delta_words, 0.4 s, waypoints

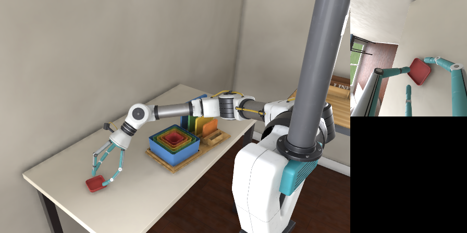R -305 786 846, -60 70 -39, 58 72 38, 60, tips 0 -2 198, 46 27 200, -47 27 200. Base. Camera 844, 0 53 85, 100 -1 0

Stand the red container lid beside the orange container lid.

R down 3 close 7t500500500i497498499m505497500 B500500500
